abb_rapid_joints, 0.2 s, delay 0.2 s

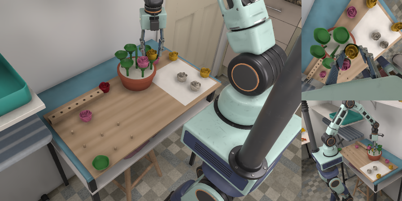R joints 2 33 -11 107 9 41 16, 495 -91 962, -1 -1 -100, -56 -83 1, 55. Torso joints 428. Base. Camera -146 531 1586, 50 -49 -72, -67 -74 3
MoveAbsJ [1.5,33.3,-11.5,107.0,8.5,40.8,16.1], vmax, fine, tool0;
g_MoveTo 55.5;
Set_torso [428.4];
Set_base [0.0,0.0,0.0];

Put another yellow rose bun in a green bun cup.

MoveAbsJ [1.2,31.7,-11.8,106.8,8.1,42.7,16.5], vmax, fine, tool0;
